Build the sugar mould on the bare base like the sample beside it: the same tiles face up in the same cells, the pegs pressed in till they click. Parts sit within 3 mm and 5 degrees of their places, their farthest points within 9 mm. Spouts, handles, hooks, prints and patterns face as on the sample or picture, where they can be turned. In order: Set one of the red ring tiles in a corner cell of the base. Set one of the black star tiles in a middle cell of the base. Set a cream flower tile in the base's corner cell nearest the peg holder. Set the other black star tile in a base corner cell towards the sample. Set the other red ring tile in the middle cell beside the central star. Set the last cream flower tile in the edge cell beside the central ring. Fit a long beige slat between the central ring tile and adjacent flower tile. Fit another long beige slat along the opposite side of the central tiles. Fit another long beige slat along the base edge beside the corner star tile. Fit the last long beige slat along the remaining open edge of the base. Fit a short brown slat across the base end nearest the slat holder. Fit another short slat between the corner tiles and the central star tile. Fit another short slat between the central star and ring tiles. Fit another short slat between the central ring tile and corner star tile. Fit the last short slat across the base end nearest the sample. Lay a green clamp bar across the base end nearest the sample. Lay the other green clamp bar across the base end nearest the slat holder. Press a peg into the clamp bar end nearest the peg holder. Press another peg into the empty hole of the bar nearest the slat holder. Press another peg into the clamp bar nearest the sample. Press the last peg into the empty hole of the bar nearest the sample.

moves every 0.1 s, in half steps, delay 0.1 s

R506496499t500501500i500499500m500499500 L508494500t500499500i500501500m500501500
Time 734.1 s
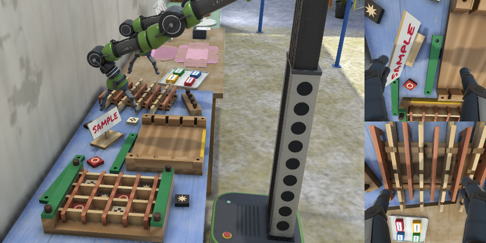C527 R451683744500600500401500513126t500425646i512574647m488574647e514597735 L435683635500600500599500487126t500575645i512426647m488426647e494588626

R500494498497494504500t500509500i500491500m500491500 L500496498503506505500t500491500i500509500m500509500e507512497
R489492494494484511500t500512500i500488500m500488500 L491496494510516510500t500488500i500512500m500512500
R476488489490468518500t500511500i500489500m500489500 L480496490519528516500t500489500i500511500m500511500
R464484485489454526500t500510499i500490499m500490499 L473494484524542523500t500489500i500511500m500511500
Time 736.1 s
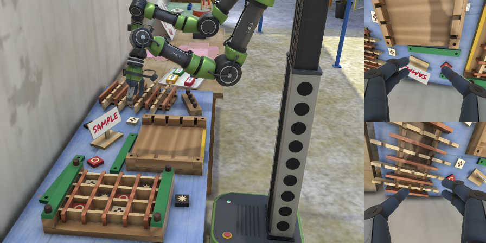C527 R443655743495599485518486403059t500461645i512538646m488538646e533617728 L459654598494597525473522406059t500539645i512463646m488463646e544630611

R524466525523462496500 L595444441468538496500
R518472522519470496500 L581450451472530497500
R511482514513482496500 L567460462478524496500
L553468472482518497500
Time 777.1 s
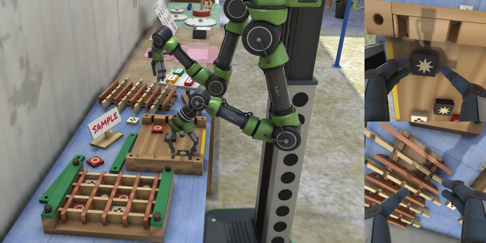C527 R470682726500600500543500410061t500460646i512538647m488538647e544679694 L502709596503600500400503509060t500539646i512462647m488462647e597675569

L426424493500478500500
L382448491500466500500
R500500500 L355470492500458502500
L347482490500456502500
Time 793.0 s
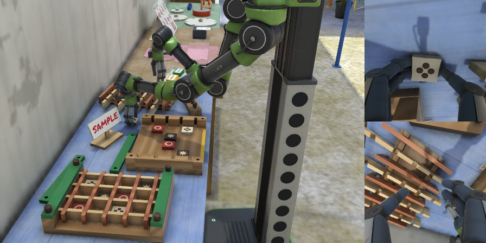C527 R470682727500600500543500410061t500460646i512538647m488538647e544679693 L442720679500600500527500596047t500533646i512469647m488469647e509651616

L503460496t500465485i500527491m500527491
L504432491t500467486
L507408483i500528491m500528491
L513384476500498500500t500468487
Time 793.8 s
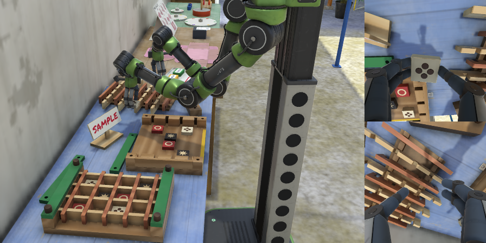C527 R470682727500600500543500410061t500460646i512538647m488538647e544679693 L445693675499600501526500597043t500529644i512470646m488470646e512655613

L546430399498492500500
L557482379498490500500
L560522371498490498500
L560546371496490497500
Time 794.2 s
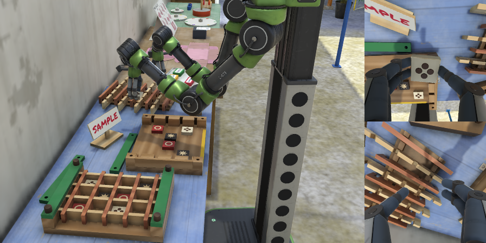C527 R470682727500600499543499410061t500460646i512538647m488538647e544679693 L451679659499600500522500598043t500529644i512470646m488470646e517661606

L560554371496490497500
L560556371498490500500
L560558373498490500500
L556564381498490500500
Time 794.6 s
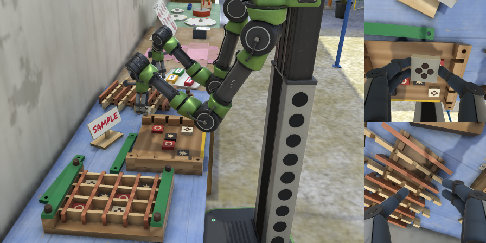C527 R470682727500600499543500410061t500460646i512538647m488538647e544679693 L461687637499600499516501599043t500529644i512470646m488470646e530672593

L551572396498490500500
L537582428
L520586459
L509578484
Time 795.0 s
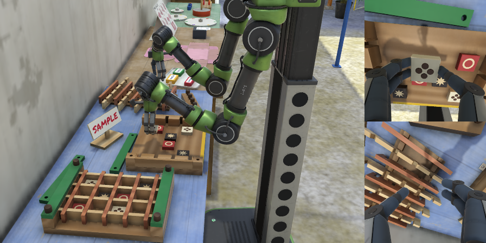C527 R470682726500600500543500410061t500460646i512538647m488538647e544679693 L470700618499600499510501599043t500529644i512470646m488470646e546678583

L503562495
L502536498
L502516498
hold
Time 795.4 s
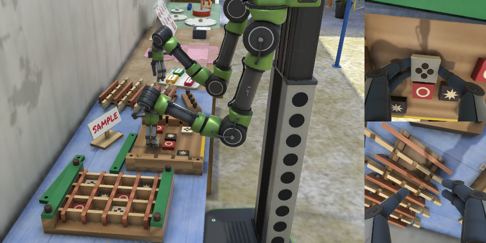C527 R470682727500600500543500410061t500460646i512538647m488538647e544679693 L471712616500600498510502599043t500529644i512470646m488470646e551679582

hold
hold
L500502502
L500506502498498502500
L500508502
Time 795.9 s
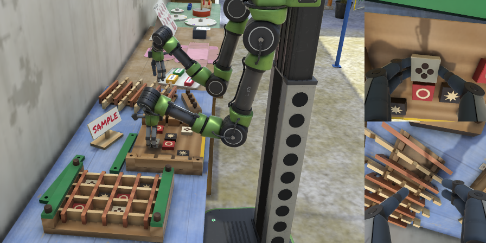C527 R470682727500600500543500410061t500460646i512538647m488538647e544679693 L471712616499600498510502599043t500529644i512470646m488470646e551679582

L502508500
L502506500500500500500
L502502498
hold
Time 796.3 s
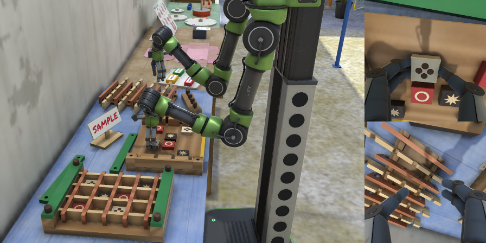C527 R470682727500600500543500410061t500460646i512538647m488538647e544679693 L471714616499600497509503600043t500529644i512470646m488470646e551679582

hold
L502500500t500483496i500515497m500515497
L502502500t500501500i500501500m500501500
Lt500501500i500499500m500499500
L502500498t500502500i500497500m500497500
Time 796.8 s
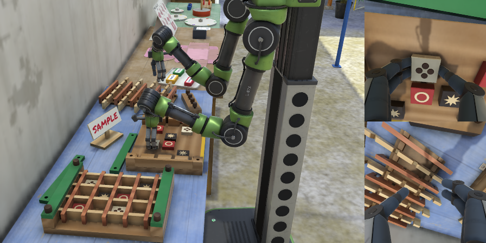C527 R470682727500600500543500410061t500460646i512538647m488538647e544679693 L471714616499600497509503600046t500531645i512469647m488469647e551679582

Lt500502500i500496500m500496500
Lt500506500i500494500m500494500
Lt500507500
Li500497500m500497500
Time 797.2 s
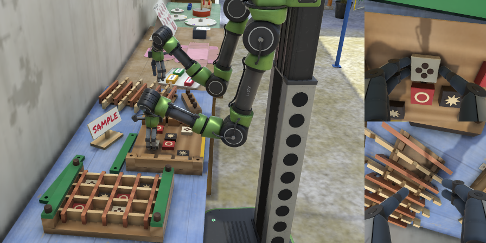C527 R470682727500600500543500410061t500460646i512538647m488538647e544679693 L471714616499600497509503600054t500535645i512464647m488464647e551679582

Rt500503500i500497500m500497500 Lt500502501
R500484498t500511500i500489500m500489500 L502486498
R499468496500498500500t500512500i500488500m500488500 L502468498
R483468474500486500500t500512500i500488500m500488500 L500444500
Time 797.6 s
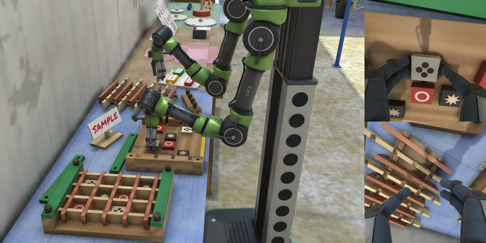C527 R470681726500600500543500410049t500466646i512532647m488533647e543679694 L471713616499600497509503600060t500539646i512462647m488462647e551679582

R463482450500470500500t500512500i500488500m500487500 L500424498
R442508423500454500500t500507498i500495499m500494499 L504414470500490500500
R428532408500444502500t500502500i500498500m500498500 L509414433502478502500
R421548397500440502500t500505499i500496499m500496499 L515428395502464502500
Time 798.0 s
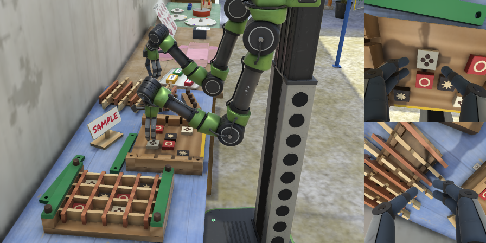C527 R462679717501600500559499420025t500479645i512521646m488521647e539678693 L471700614499600497506503600060t500539646i512462647m488462647e548679582

R419554392500438502500t500516494i500487496m500487496 L519446373502458502500
R419556392500438502500t500501500i500499500m500499500 L519460363502454502500
R419558394500438502500t500508497i500493498m500492498 L517466361501452504500
R425560404498442502500t500493503i500504502m500504502 L518466359501450504500
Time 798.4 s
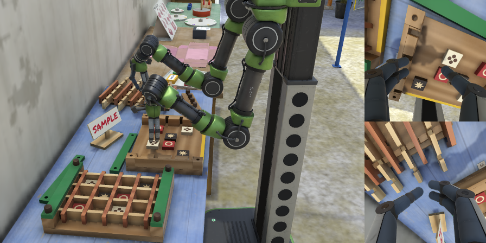C527 R448689699501600500585500447012t500486643i512515645m488515645e537678689 L473691592497600499480501598060t500539646i512462647m488462647e551680578

R437562418498450502500 L518466359499450504500
R455558440498464502500 L518466359499450504500
R473550462498478502500 L519466361499452504500
R487534481499488504500 L519466361500452502500
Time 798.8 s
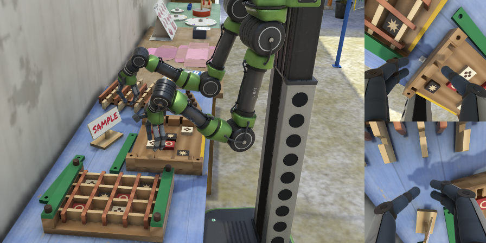C527 R437700685501600500596499473019t500481645i512517646m488517646e533677687 L476685567495600499452499588059t500539646i512462647m488462647e554680575

Rm500501500 L517466361500452502500
R500506500500498502500 L516474369500454500500
L514484380500458498500
L512502409501468496500
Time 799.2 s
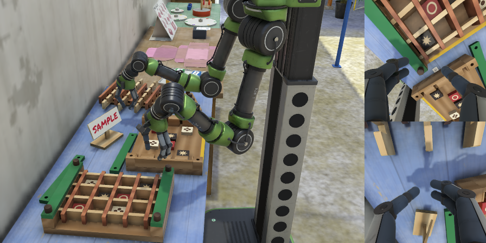C527 R436703684500600500597500477020t500481645i512518646m488518647e534677687 L479680543495600498429497570059t500539646i512462647m488462647e551679568

L508516438499478496500
L504518468
L502510488
hold
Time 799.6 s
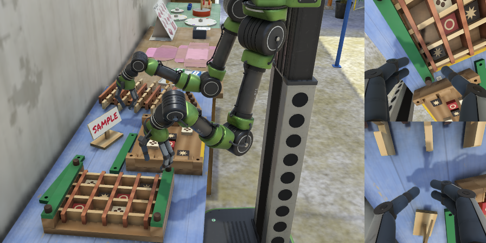C527 R436703684500600500597500476020t500481645i512518646m488518647e534677687 L480682532497600498420499561059t500539646i512462647m488462647e550678565

R502498500 L502500500500500500500
hold
hold
B498497500
B493489500
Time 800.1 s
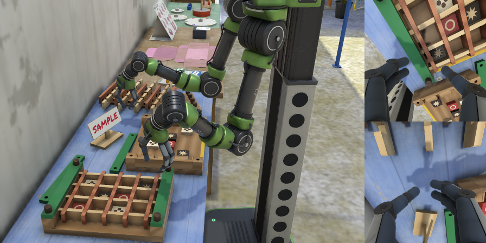C527 R436703684500600500597500476020t500481645i512518646m488518647e534677687 L480682532497600498420499561059t500539646i512462647m488462647e550678565

B487480500
B482471500
B477464499
B472457499
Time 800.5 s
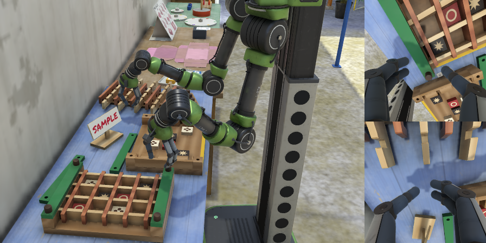C527 R440703691500600500597500476020t500481645i512518646m488518647e539677695 L484682539497600499420499561059t500539646i512462647m488462647e554678573

B469452499
B467448500
B465446499
B464444499
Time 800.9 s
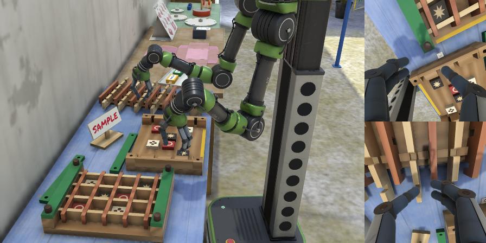C527 R453703713500600500597500476020t500481645i512518646m488518647e551677716 L496682561497600498421499561059t500539646i512462647m488462647e566678594

B464444499
B465446500
B467450499
B471455499
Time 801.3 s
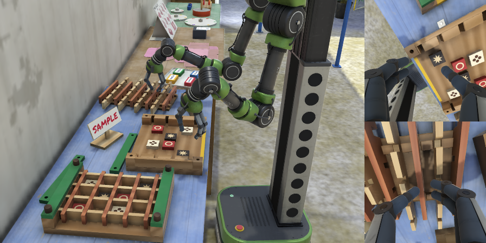C527 R468703739500600500597500476020t500481645i512518646m488518647e566677741 L511682587497600498421499561059t500539646i512462647m488462647e581678620

B475460499
B479467500
B483475500
B489483500
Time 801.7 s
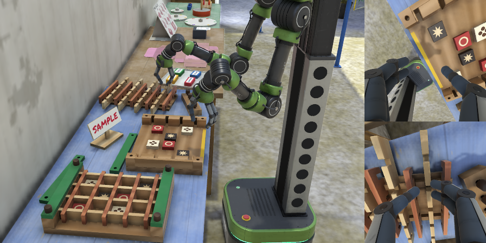C527 R478703758500600499597500476020t500481645i512518646m488518647e576677760 L521682606497600498421499561059t500539646i512462647m488462647e591678638

B495491500
hold
hold
hold
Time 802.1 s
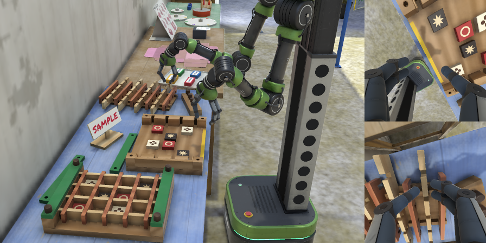C527 R481703763500600499597500476020t500481645i512518646m488518647e579677765 L524682611497600498421499561059t500539646i512462647m488462647e594678643

hold
hold
hold
hold
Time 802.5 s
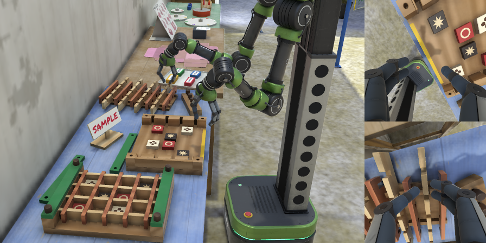C527 R481703763500600500597500476020t500481645i512518646m488518647e579677765 L524682610497600498421499561059t500539646i512462647m488462647e594678643

hold
hold
hold
hold
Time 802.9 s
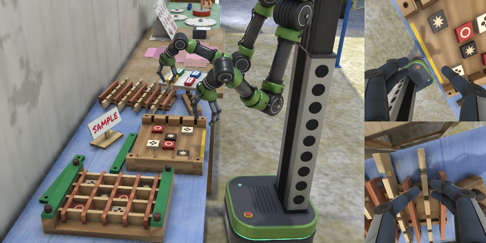C527 R481703763500600500597500476020t500481645i512518646m488518647e579677765 L524682610497600498421499561059t500539646i512462647m488462647e594678643

R499510496
R496518491
R495516493
hold
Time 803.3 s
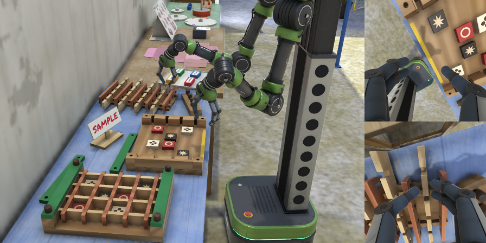C527 R480705762500600500597500476020t500481645i512518646m488518647e579677765 L524682611497600498421499561059t500539646i512462647m488462647e594678643

R500502500
R502500500
hold
R502500500
R502508500
R502520500
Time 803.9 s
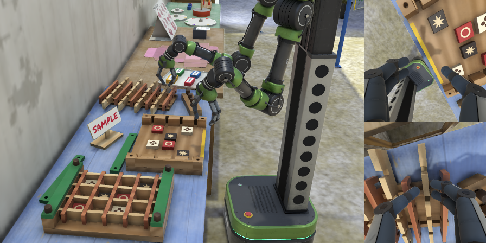C527 R480706761500600500597500476020t500481645i512518646m488518647e579677765 L524682610497600498421499561059t500539646i512462647m488462647e594678643

R502528500
R502528502
R504518503
R502508502
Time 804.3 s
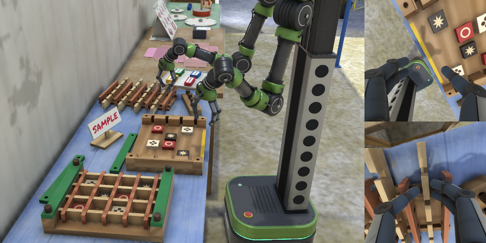C527 R480710761500600500597500476020t500481645i512518646m488518647e580677765 L524682610497600498421499561059t500539646i512462647m488462647e594678643

R502502500
hold
hold
R502500500t500503500i500497500m500496500
Rt500504500i500496500m500495500
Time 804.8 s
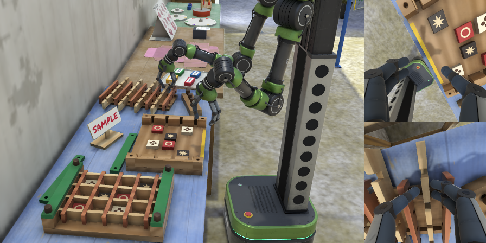C527 R480711761500600500597500476020t500481645i512518646m488518647e581677765 L524682610497600498421499561059t500539646i512462647m488462647e594678643

Ri500496500m500495500
R502500500t500504500i500496500m500495500
Rt500504500i500496500m500495500
Rt500499500i500496500m500499500
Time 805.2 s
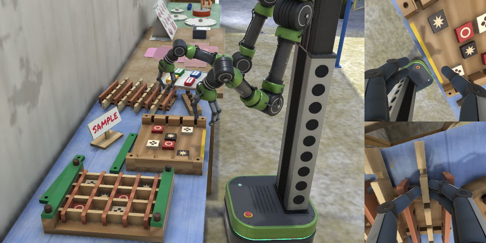C527 R480711761500600500597500476011t500485645i512513646m488513647e581677765 L524682610497600498421499561059t500539646i512462647m488462647e594678643

Rt500501500i500499500m500498499
R502500502t500513494i500491496m500489495
Rt500525487i500483492m500481491
Rt500531481i500476488m500474487
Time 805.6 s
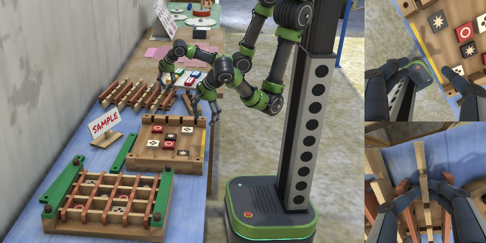C527 R480711761500600500597500476008t500486645i512512646m488512646e581677765 L524682610497600498421499561059t500539646i512462647m488462647e594678643

hold
R502490500t500528483i500476488
R502478502498500502500
R500460502496498501500m500474487
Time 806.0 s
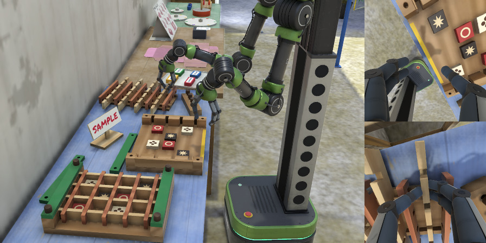C527 R480711761500600500597500476006t500488644i512511646m488512646e581677765 L524682610497600498421499561059t500539646i512462647m488462647e594678643

R502446502491500502500
R502440502491500502500
R502446500491500502500
R502460500494500501500
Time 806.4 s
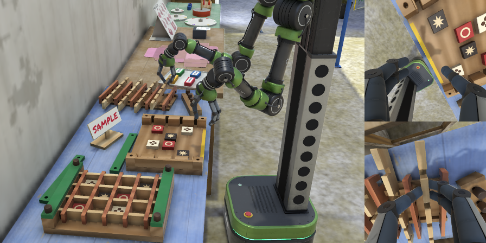C527 R480702762499600495597500476006t500488643i512511646m488512647e579677765 L524682610497600498421499561059t500539646i512462647m488462647e594678643

R502478500
hold
hold
hold
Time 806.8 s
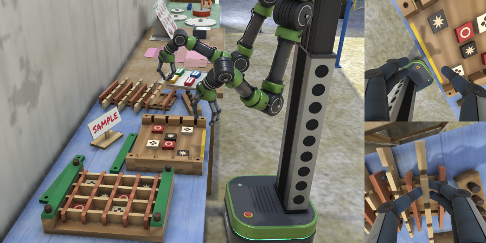C527 R480698761499600494597500476006t500488643i512511646m488512647e578676765 L524682610497600498421499561059t500539646i512462647m488462647e594678643

R502484488
R503470472498498500500t500527484i500476487m500473485
R502460437
R503462405498496498500
R504472374498496498500
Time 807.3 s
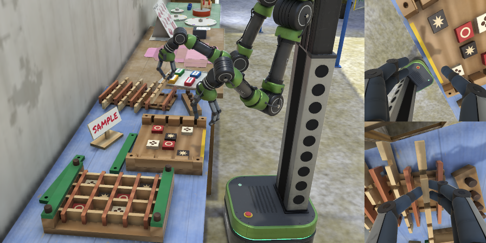C527 R480695757499600493597499477006t500488643i512511646m488512647e576676764 L524682611497600498421499561059t500539646i512462647m488462647e594678643

R506482356499494496500
R506490346499494496500
R506494344499494496500
R507496342498494498500
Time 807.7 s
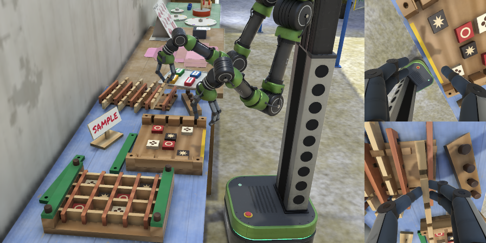C527 R480691733502600493598497480006t500488643i512511646m488512647e571673756 L524682610497600498421499561059t500539646i512462647m488462647e594678643

R507496342498494498500
R506496344498494498500
R506496344499494496500t500526485
R506496344
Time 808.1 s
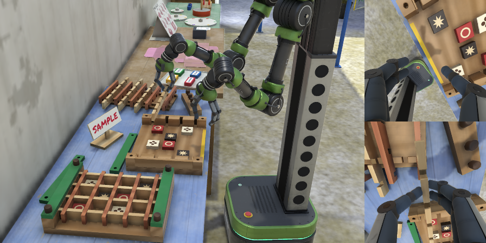C527 R481691704504600494598495483006t500488643i512511646m488512647e566668744 L524682610497600498421499561059t500539646i512462647m488462647e594678643

R506496344499496496500
R506496344498494498500
R506496346496494497500
R506502356496494497500
